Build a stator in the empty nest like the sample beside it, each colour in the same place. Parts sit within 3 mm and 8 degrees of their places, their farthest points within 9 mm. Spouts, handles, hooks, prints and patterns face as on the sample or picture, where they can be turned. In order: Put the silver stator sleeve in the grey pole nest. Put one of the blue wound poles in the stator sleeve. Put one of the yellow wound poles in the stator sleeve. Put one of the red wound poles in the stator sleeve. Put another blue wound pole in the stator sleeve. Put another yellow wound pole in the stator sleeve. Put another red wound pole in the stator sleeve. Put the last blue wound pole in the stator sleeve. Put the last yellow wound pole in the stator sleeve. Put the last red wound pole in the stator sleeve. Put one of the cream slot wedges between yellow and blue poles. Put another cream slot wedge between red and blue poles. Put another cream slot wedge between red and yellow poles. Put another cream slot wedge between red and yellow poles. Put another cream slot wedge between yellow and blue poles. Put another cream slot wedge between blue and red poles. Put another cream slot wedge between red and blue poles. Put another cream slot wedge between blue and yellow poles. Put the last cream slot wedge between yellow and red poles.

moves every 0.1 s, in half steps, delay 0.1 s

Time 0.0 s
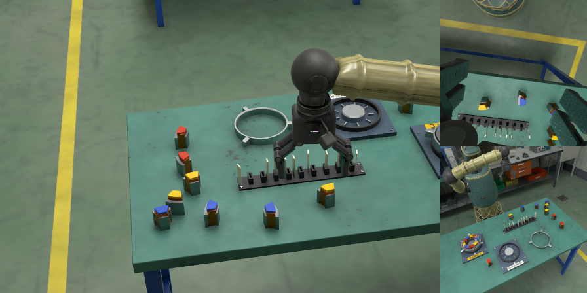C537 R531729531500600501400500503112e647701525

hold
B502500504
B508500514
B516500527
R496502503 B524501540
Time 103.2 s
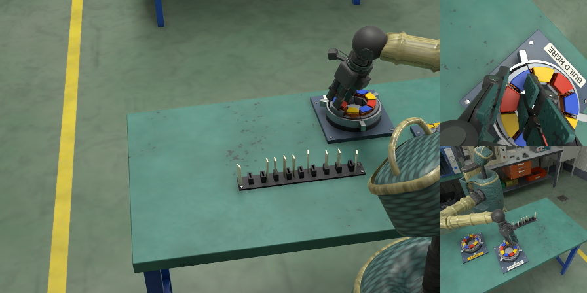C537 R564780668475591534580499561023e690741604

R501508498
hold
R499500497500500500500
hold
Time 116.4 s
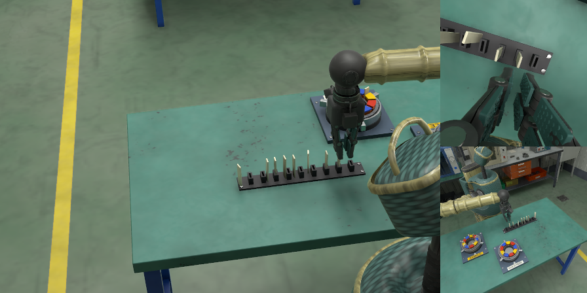C537 R559776609500600500599500512013e679723602

R497522516
R498532514500502500500e495518511
R497530510
R498522504
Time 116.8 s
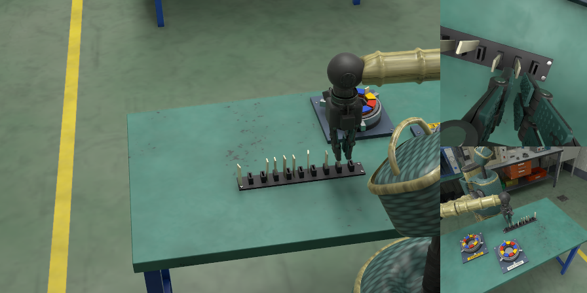C537 R558783612500600499599500510013e678725604

R499510497
R499502497
hold
hold
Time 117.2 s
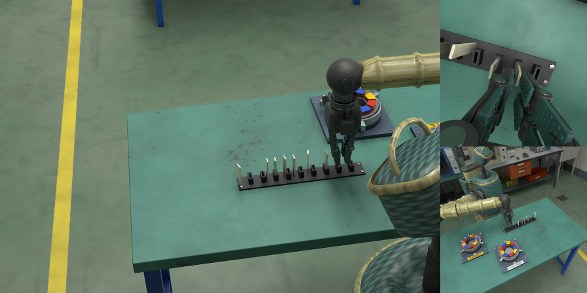C537 R558784612500600500599500510013e678726604

R500500500500500500487
hold
hold
hold
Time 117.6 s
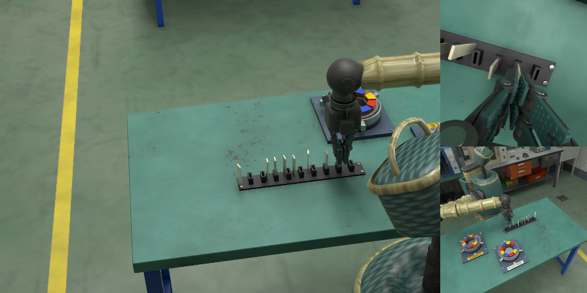C537 R558784612500600500599500510002e678726604

R499496497
R499488497
R498474499
R499450502
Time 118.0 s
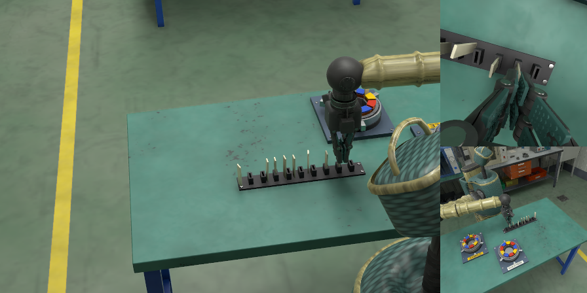C537 R558781612500600500599500510002e678725603

R503432512
R512432544500506500500
R521440577500512500500
R529458598501514498500
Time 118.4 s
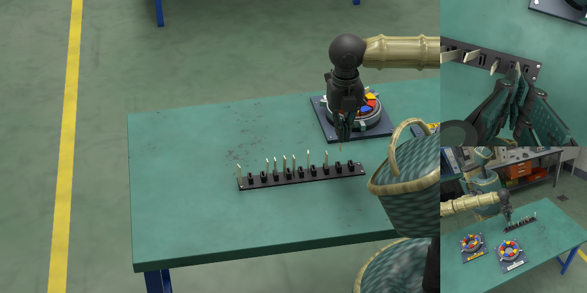C537 R562766624499600499600501505002e679722601

R530474605501514498500e499510506
R531484608501514498500e497514510
R531490610503514499500
R531494610503516499500
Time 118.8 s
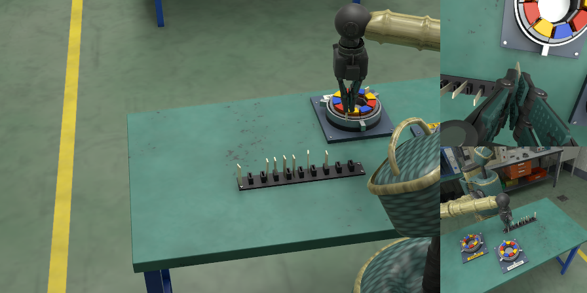C537 R568762645500600499600500495002e678724603

R531498610503516499500
R531504610503514499500
R531508608503514499500
R528510595503514499500
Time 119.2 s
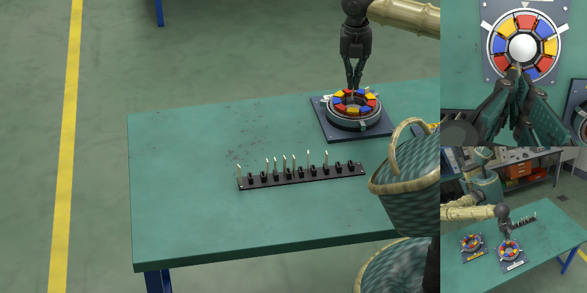C537 R575763672500600498598500483002e674725605

R521512577503510499500
R513512551503506499500
R508512530503504499500
R503508512
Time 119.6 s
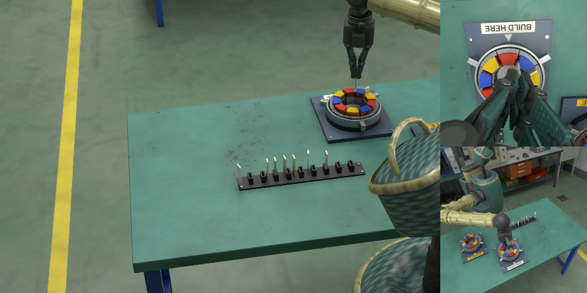C537 R578765682500600499598500478002e670726607

R499502502
hold
hold
R499508497502500501500
